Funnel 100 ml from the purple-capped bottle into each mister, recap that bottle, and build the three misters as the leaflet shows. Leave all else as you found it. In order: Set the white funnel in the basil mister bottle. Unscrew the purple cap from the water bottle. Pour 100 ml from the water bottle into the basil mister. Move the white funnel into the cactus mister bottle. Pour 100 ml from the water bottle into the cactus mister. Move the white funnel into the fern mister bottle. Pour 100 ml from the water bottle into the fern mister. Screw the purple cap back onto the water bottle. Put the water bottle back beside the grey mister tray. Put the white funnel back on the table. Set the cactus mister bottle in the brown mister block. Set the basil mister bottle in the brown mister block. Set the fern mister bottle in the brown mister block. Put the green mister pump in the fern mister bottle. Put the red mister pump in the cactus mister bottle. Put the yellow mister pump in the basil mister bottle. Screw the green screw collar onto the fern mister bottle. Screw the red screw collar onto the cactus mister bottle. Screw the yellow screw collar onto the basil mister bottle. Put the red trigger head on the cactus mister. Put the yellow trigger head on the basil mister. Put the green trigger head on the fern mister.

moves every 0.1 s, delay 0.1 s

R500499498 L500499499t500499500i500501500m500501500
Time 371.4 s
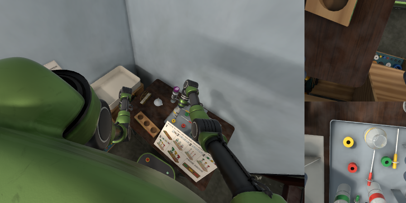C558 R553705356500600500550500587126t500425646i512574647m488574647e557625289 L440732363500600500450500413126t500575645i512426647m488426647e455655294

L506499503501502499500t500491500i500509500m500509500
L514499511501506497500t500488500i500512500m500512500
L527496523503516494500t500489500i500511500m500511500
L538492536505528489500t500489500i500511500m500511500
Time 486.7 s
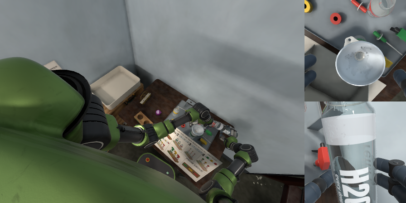C558 R635715318516540590545416529049t500467645i512532646m488532646e564656227 L584705323498600496598501481104t500561645i512440647m488440646e490650289

R448498497500473500500 L443523549475476498500
R459498498500478500500 L437531550474473496500
R474499499500486500500 L433537547474471494500
R486499499 L431540544474468492500
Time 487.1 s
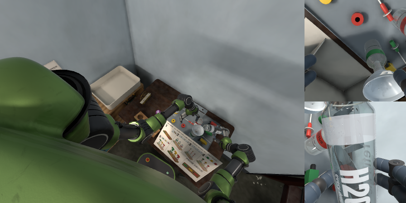C558 R619715317490540591535416541049t500467645i512532646m488532646e562657225 L567712337505595470600497507104t500561645i512440647m488440646e483651295

L429541540474466490500
L427542537474463488500
L426542532475461487500
L426541529477459487500
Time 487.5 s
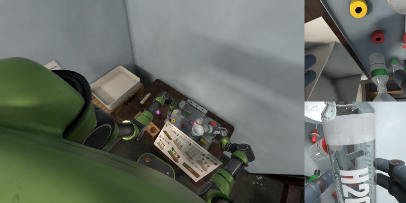C558 R617715317486540591533416542049t500467645i512532646m488532646e562657225 L546725349530581450589494544104t500561645i512440647m488440646e473652298

L426541525479459487500
L428538522481461488500
L438531518486469491500
L452522515491479494500
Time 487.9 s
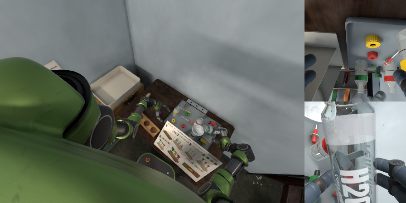C558 R617715317486540591533416542049t500467645i512532646m488532646e562657225 L524737358563562453561498579104t500561645i512440647m488440646e463653300

L471512509496489497500
L485506505
hold
hold
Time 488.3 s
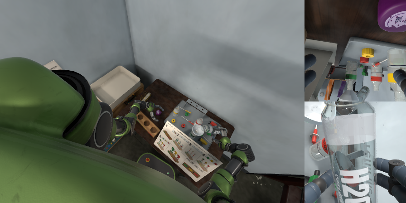C558 R617715317486540591533416542049t500467645i512532646m488532646e563657225 L515741361571557459550500587104t500561645i512440647m488440646e459652303

L500499499
hold
R499498499500500499500
R499497499500500496500
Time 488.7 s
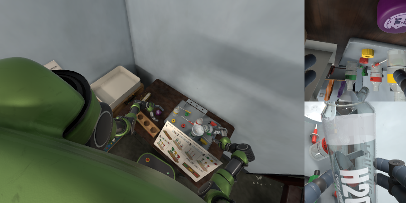C558 R617715317486540591533416542049t500467645i512532646m488532646e562657225 L515741361571557459550500587104t500561645i512440647m488440646e459652304

R500495499500500492500
R500491499500500487500
R499488498500500483500
R499487499501500483500
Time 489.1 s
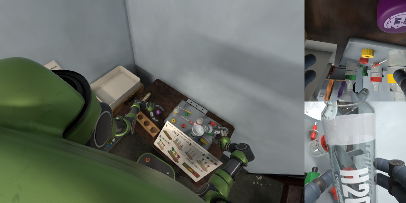C558 R617713317490541590526413543049t500467645i512532646m488532646e560657224 L515741361571557459550500587104t500561645i512440647m488440646e459652303

R498489499501500485500
R499491499501500488500
R499493499500500491500
hold
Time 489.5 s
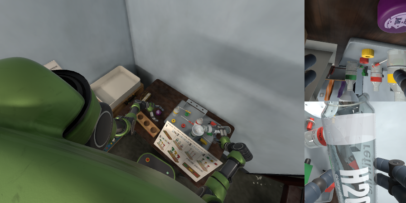C558 R618710317496542591512410542049t500467645i512532646m488532646e556658220 L515741361571557459550500587104t500561645i512440647m488440646e460652304

hold
hold
hold
hold
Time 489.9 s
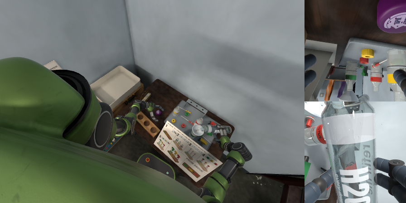C558 R617709317497542591509410542049t500467645i512532646m488532646e554658219 L515741361571557459550500587104t500561645i512440647m488440646e459652304

hold
hold
R500498499500500499500
R499498499500500498500
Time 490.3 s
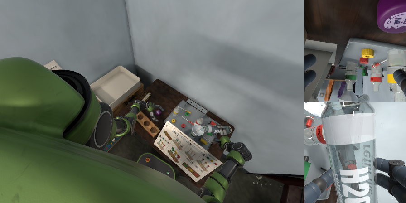C558 R617709317497542591509410542049t500467645i512532646m488532646e554658219 L515741361571557459550500587104t500561645i512440647m488440646e459652304

hold
R499498499
hold
hold
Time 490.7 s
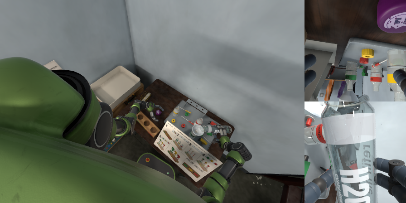C558 R617709317498542591507410542049t500467645i512532646m488532646e554658219 L515741361571557459550500587104t500561645i512440647m488440646e459652303

hold
hold
hold
hold
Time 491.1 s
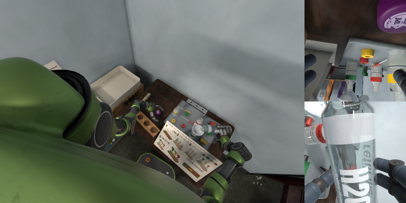C558 R617709317498542591507410542049t500467645i512532646m488532646e554658219 L515741361571557459550500587104t500561645i512440647m488440646e459652304

hold
R500499499500500499500
R499498499500500498500
hold
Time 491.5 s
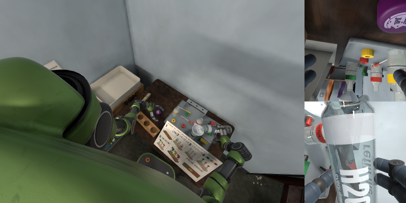C558 R617709317498542591507410542049t500467645i512532646m488532646e554658219 L515741361571557459550500587104t500561645i512440647m488440646e459652304

hold
hold
hold
hold
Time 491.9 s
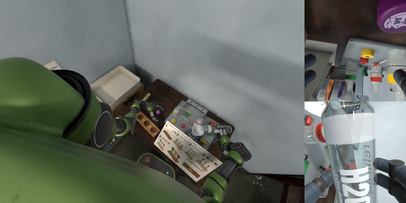C558 R617709317499543591506410543049t500467645i512532646m488532646e553658219 L515741361571557459550500587104t500561645i512440647m488440646e459652304

hold
hold
hold
R500498499501500499500
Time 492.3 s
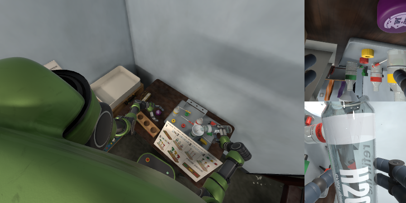C558 R617709317499543591506410542049t500467645i512532646m488532646e553658219 L515741361571557459550500587104t500561645i512440647m488440646e459652304

R500498499501500498500
hold
R499498498
R499498499500500499500
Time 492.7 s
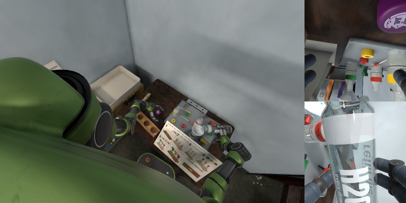C558 R617708317499542591505409542049t500467645i512532646m488532646e553658218 L515741361571557459550500587104t500561645i512440647m488440646e459652304

hold
R499499499
hold
hold
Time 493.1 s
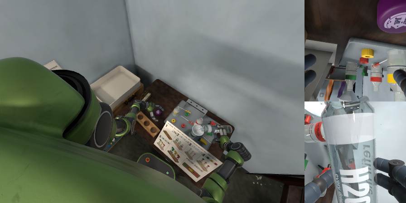C558 R617708317500542591504409542049t500467645i512532646m488532646e553658218 L515741361571557459550500587104t500561645i512440647m488440646e459652304

hold
hold
R500500498
hold
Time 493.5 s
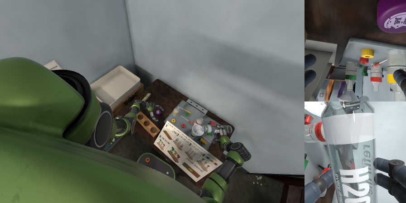C558 R617708317500542591504409542049t500467645i512532646m488532646e553658218 L515741361571557459550500587104t500561645i512440647m488440646e459652304

hold
R500499499
hold
hold
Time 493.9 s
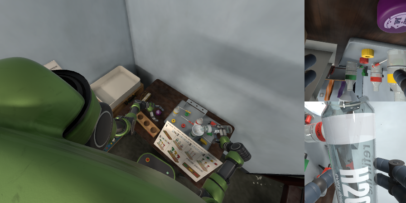C558 R617709317500542591504409542049t500467645i512532646m488532646e553658218 L515741361571557459550500587104t500561645i512440647m488440646e459652304

hold
hold
hold
hold
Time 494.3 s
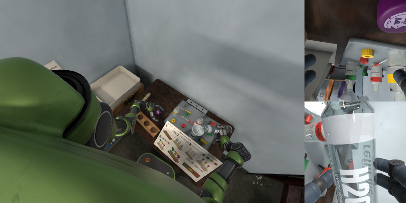C558 R617709317500542591504409542049t500467645i512532646m488532646e553658218 L515741361571557459550500587104t500561645i512440647m488440646e459652304

R499498499500500498500
R499496499500500496500
hold
hold
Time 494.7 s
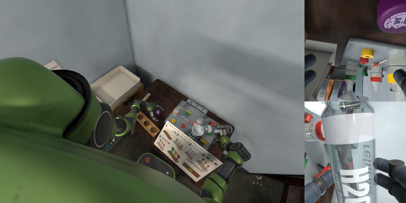C558 R617708317501542591502409542049t500467645i512532646m488532646e552658218 L515741361571557459550500587104t500561645i512440647m488440646e459652304

R499498499
R499499499500500499500
hold
hold
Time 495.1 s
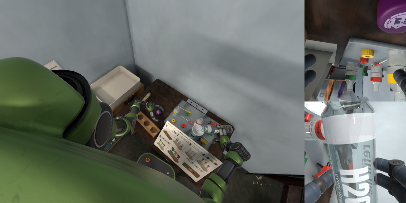C558 R617708317501542591501409542049t500467645i512532646m488532646e552658217 L515741361571557459550500587104t500561645i512440647m488440646e460652304

hold
hold
hold
hold
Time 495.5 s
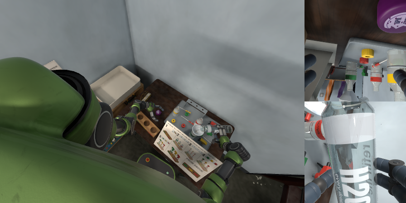C558 R617708317501542591500409542049t500467645i512532646m488532646e552658217 L515741361571557459550500587104t500561645i512440647m488440646e460652304

hold
hold
hold
hold
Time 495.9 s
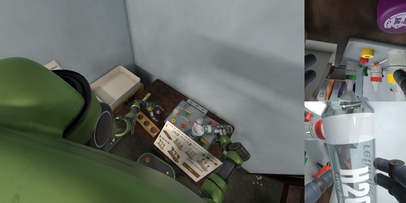C558 R617708317501542591500409542049t500467645i512532646m488532646e552658217 L515741361571557459550500587104t500561645i512440647m488440646e460652304

hold
hold
hold
hold
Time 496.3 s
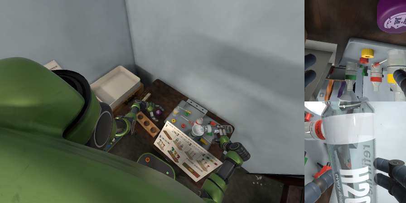C558 R617708317501542591500409542049t500467645i512532646m488532646e552658217 L515741361571557459550500587104t500561645i512440647m488440646e460652304

hold
hold
hold
hold
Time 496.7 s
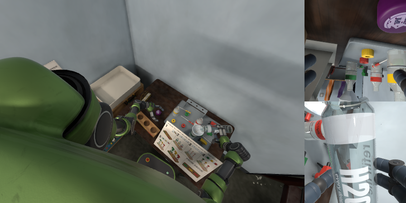C558 R617708317501542591500409542049t500467645i512532646m488532646e552658217 L515741361571557459550500587104t500561645i512440647m488440646e460652304

hold
R500501499500500503500
R501503499500500506500
R502505499500500510500
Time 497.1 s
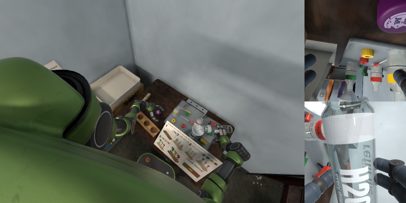C558 R617708317501542591502409542049t500467645i512532646m488532646e552658217 L515741361571557459550500587104t500561645i512440647m488440646e460652304

R502508499500500513500
R502510499500500516500
R501511499500500517500
R500510499500499517500
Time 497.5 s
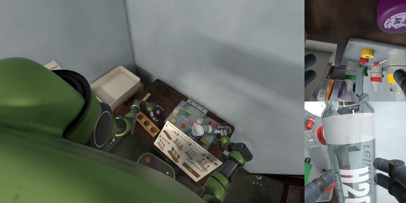C558 R618711317495542591514411542049t500467645i512532646m488532646e555658220 L515741361571557459550500587104t500561645i512440647m488440646e460652304

R500508499500499515500
R500505499
R500502499500500505500
hold
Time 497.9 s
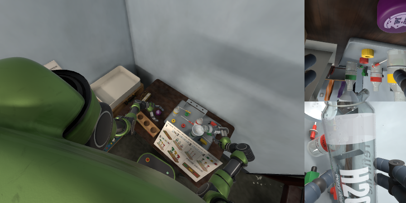C558 R617714317488541590528414543049t500467645i512532646m488532646e561657224 L515741361571557459550500587104t500561645i512440647m488440646e459652303

hold
R499499499
hold
hold
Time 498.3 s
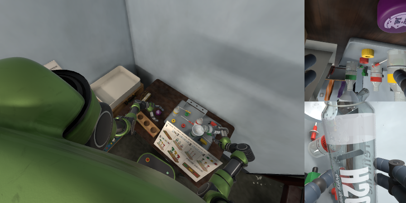C558 R618714317488541591528414543049t500467645i512532646m488532646e561657224 L515741361571557459550500587104t500561645i512440647m488440646e460652303

hold
hold
hold
hold
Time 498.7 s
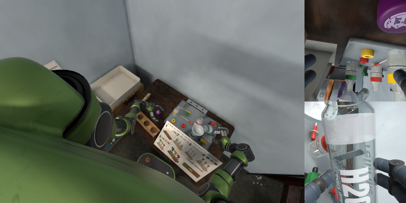C558 R617714317488541590528414543049t500467645i512532646m488532646e561657224 L515741361571557459550500587104t500561645i512440647m488440646e459652303

hold
hold
hold
hold
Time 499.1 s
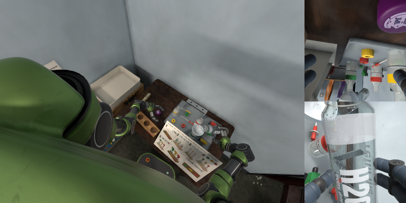C558 R617714317488541590528414543049t500467645i512532646m488532646e561657224 L515741361571557459550500587104t500561645i512440647m488440646e459652303

hold
hold
R499498500501500501500 L499499500501500501500t500498500m500501500
R498493503506501505500 L499499504504502504500t500490500i500508499m500510500
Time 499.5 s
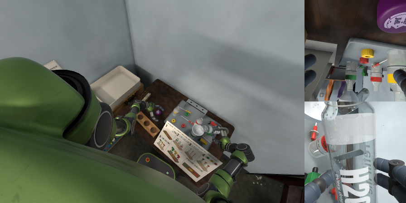C558 R617714317488541591528414542049t500467645i512532646m488532646e561657224 L515741361571558459550500587104t500561645i512440647m488440646e459652303

R496485507512501511500 L499499508509506509500t500487500i500511499m500513500
R493473514521502519500 L500497513517512517500t500489500i500511500m500512500
R489461521529503527500 L500496517525518525500i500506500m500506500
R487453525535504533500 L500494519531522531500m500502500
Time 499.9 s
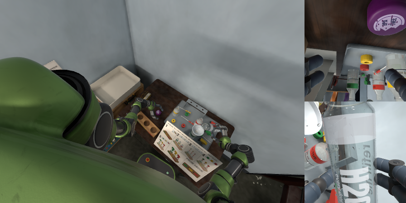C558 R616708320485526595540413530049t500467645i512532646m488532646e562657224 L514741364561569461557497582081t500549645i512451646m488452646e460653302

R486450526537504534500 L500494521534523534500t500494500i500505500m500504500
R489456522533503530500 L500499521535524534500t500499500i500502500m500501500
R491466517526503523500 L500503521533523533500
R494479510517502515500 L499510516527519526500
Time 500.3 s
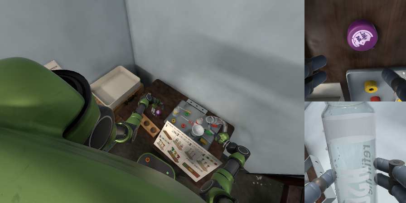C558 R611692329488481597571430496049t500467645i512532646m488532646e566656227 L513742372517597484579496561074t500546645i512454646m488454646e464655294

L500512510519513518500
L499510505511507510500t500501500
hold
R499499499
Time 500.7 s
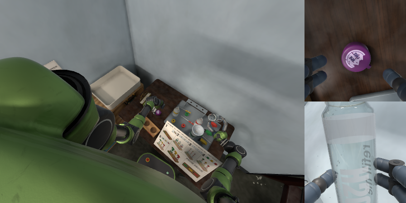C558 R611689330490473596576436490049t500467645i512532646m488532646e566656228 L513745375500600499586500551076t500547645i512454646m488454646e465655293

hold
L500500499
hold
L500501499
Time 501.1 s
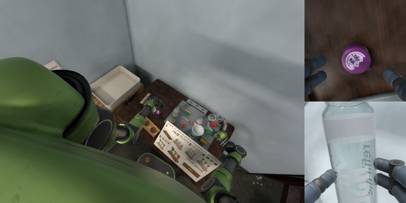C558 R611689330490473596576436490049t500467645i512532646m488532646e567656228 L513745375500600500586500551076t500547645i512454646m488454646e465655293

L500506499500501500500
L500513500500502500500
L500523500500504500500
L500531500500505500500
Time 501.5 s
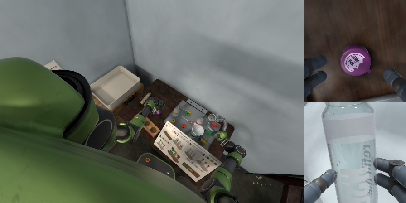C558 R611689330490473596576436490049t500467645i512532646m488532646e567656228 L513748375500600500587500550076t500547645i512454646m488454646e466655294

L500528500
L500521499
hold
L499505499
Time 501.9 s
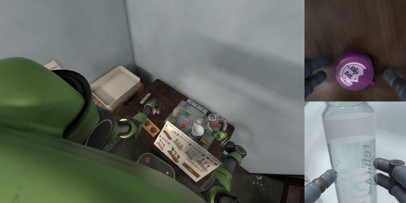C558 R611689330490473596576436490049t500467645i512532646m488532646e566656228 L513757375500600500589500546076t500547645i512454646m488454646e469652301

hold
Lt500495500i500504500m500505500
Li500505500
Lt500495500i500505500m500505500
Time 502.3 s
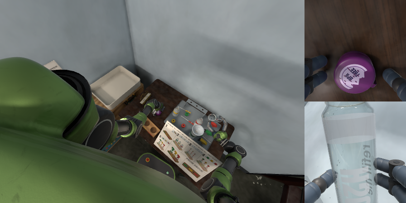C558 R611689330490473596576436490049t500467645i512532646m488532646e567656228 L513757375500600500589500546072t500545645i512456646m488456646e469652302

Lt500495500i500505500m500505500
Lt500495500i500505500m500505500
Lt500495500i500505500m500505500
Lt500495500i500505500m500505500
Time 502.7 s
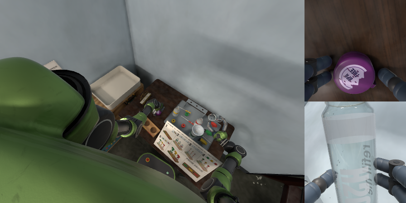C558 R611689330490473596576436490049t500467645i512532646m488532646e567656228 L513757375500600500589500546059t500538645i512462646m488462646e469652302

Lt500495500i500505500m500505500
Lt500495500i500505500m500505500
Lt500495500i500505500m500505500
Lt500495500i500505500m500505500
